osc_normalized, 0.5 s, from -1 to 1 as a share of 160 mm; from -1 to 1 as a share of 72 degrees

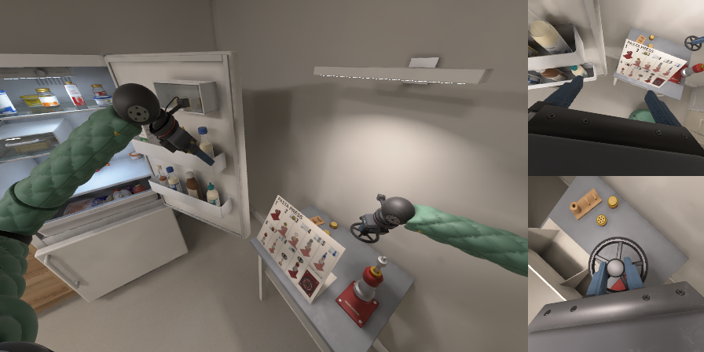R 730 -305 1095, 41 8 -91, 19 -98 0, 29. L 617 321 1437, 52 -28 -81, -56 -82 -8, 110. Base. Camera 150 18 1685, 82 16 -54, 19 -98 0

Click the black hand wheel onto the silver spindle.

[-0.495, 0.005, 0.551, 0.008, -0.016, 0.185, 0.97, 0.001, -0.002, 0.000, 0.000, 0.000, 0.000, -1.00, 0.000, 0.000, 0.000]
